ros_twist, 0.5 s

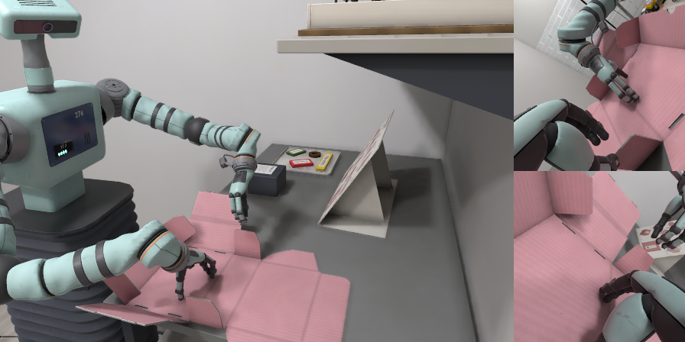R 504 -172 14, 2 3 -100, 34 94 4, 81, tips 13 -7 103, 17 89 104, 4 84 106. L 573 -9 112, 20 -10 -97, -1 100 -10, 21, tips 13 -24 104, 18 -55 104, 3 -59 105. Base. Camera 842 -782 578, -26 88 -39, 96 27 -3

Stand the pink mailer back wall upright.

right_twist: {linear: {x: 0.000, y: -0.001, z: 0.000}, angular: {x: 0.00, y: 0.00, z: 0.00}}
right_gripper: {position: 0.078}
right_thumb: {thumb_x: -0.002, thumb_y: 0.000, thumb_z: 0.001}
right_index: {index_x: 0.000, index_y: 0.000, index_z: 0.000}
right_middle: {middle_x: 0.000, middle_y: 0.011, middle_z: -0.001}
left_twist: {linear: {x: 0.037, y: -0.012, z: -0.106}, angular: {x: 0.17, y: -0.01, z: -0.08}}
left_gripper: {position: 0.031}
left_thumb: {thumb_x: 0.000, thumb_y: 0.000, thumb_z: 0.000}
left_index: {index_x: 0.000, index_y: -0.004, index_z: -0.001}
left_middle: {middle_x: 0.000, middle_y: 0.000, middle_z: 0.000}
cmd_vel: {linear: {x: 0.000, y: 0.000}, angular: {z: 0.000}}
